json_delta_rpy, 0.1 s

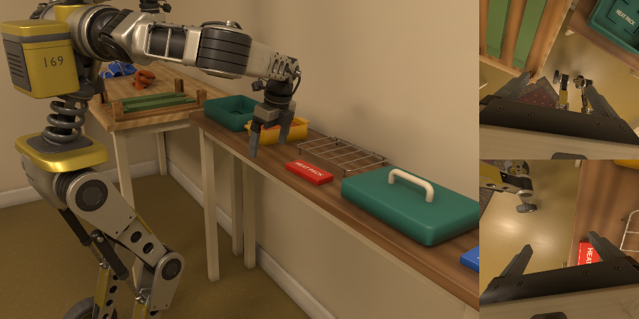R 328 -379 77, -2 21 -98, 100 8 0, 110. L 391 231 259, 0 0 -100, 0 -100 0, 110. Base. Camera -423 -1091 471, 62 68 -39, 73 -68 -2

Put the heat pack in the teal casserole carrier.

{"left": {"position": {"x": 0.3, "y": -0.2, "z": 0.0}}, "base": {"forward": 27.9, "left": -0.6, "turn_left": -2.8}}
